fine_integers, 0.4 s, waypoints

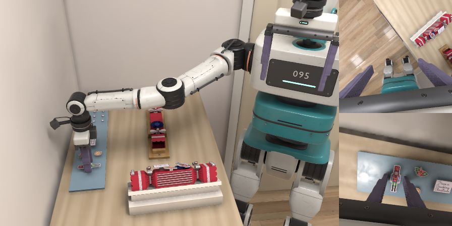R 467 -631 23, 0 0 -100, -85 -53 -1, 43. L 372 -13 459, 0 0 -100, 0 -100 0, 128. Base. Camera 1179 25 856, -76 -35 -55, -42 91 0
46692,-63081,2258,-27478,15151,-56,4343,37211,-1299,45880,-31413,4,-4,12800,0,0,0

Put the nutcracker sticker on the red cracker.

46692,-63081,2058,-27478,15157,-70,2443,37276,-1293,45836,-31416,-1,0,12800,20,0,8
